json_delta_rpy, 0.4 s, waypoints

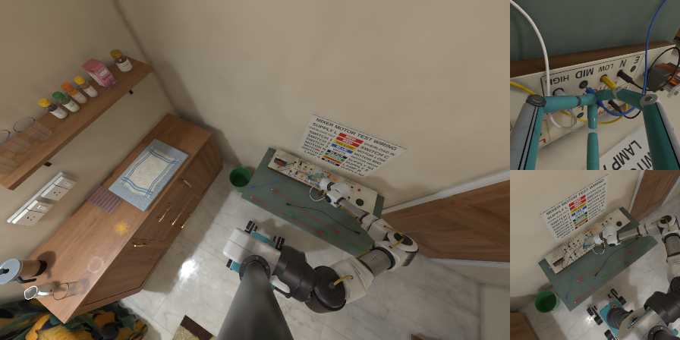R 630 -110 843, 37 58 -73, 33 65 69, 0, tips 0 -3 195, 8 1 198, -9 1 198. Base. Camera 31 19 1992, 37 20 -91, 46 -89 -1

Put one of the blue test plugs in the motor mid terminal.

{"arm": {"position": {"x": -1.2, "y": -0.7, "z": -10.4}, "rotation": {"roll": 0.2, "pitch": -0.3, "yaw": 0.0}, "grip": 0.10, "thumb": {"thumb_x": 0.0, "thumb_y": 10.9, "thumb_z": -4.1}, "index": {"index_x": -24.9, "index_y": -10.6, "index_z": -11.4}, "middle": {"middle_x": 24.9, "middle_y": -10.1, "middle_z": -11.3}}}
